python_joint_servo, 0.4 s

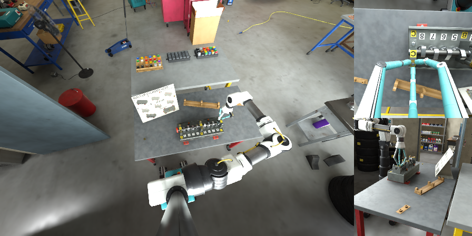R joints 56 85 -60 91 -93 86 127, 433 -522 181, 0 0 -100, 52 86 0, 12, tips 0 -12 199, 10 6 199, -11 6 199. Torso joints 435. Base. Camera 41 -27 1140, 45 -10 -89, -23 -97 -1
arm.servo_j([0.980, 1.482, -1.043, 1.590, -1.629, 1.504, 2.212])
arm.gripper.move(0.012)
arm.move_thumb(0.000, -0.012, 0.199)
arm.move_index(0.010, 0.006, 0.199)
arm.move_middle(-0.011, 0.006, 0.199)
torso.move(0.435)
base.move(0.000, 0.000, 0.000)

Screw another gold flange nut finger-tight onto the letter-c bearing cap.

arm.servo_j([0.962, 1.486, -1.028, 1.595, -1.631, 1.494, 2.776])
arm.gripper.move(0.000)
arm.move_thumb(0.000, 0.001, 0.194)
arm.move_index(-0.009, -0.004, 0.191)
arm.move_middle(0.004, -0.005, 0.193)
